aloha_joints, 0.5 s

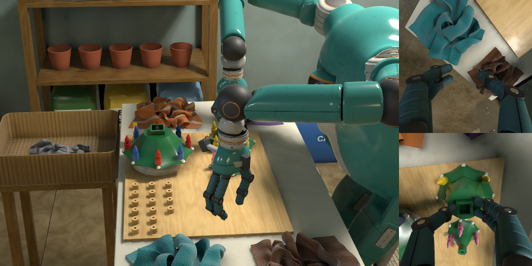R joints 104 66 -94 128 85 -70 -92, 372 -155 846, 0 0 -100, -100 4 0, 27, tips 0 -24 145, 12 21 146, -12 20 146. L joints 102 99 -86 97 -76 83 -119, 461 456 965, 1 0 -100, -75 -66 -1, 46, tips 0 32 145, 12 -32 146, -12 -31 146. Torso joints 437. Base. Camera 631 1543 1714, -9 -88 -47, -100 9 1
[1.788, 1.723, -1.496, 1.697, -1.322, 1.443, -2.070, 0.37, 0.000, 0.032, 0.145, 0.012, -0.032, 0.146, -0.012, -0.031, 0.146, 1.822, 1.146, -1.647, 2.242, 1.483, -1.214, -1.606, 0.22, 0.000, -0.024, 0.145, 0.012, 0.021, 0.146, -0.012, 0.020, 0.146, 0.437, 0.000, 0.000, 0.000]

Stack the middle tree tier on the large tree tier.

[1.789, 1.725, -1.495, 1.699, -1.322, 1.443, -2.070, 0.37, 0.000, 0.032, 0.145, 0.012, -0.032, 0.146, -0.012, -0.031, 0.146, 1.845, 1.161, -1.629, 2.251, 1.520, -1.234, -1.615, 0.07, 0.000, -0.001, 0.137, 0.012, 0.006, 0.142, -0.012, 0.005, 0.141, 0.437, 0.000, 0.000, 0.000]
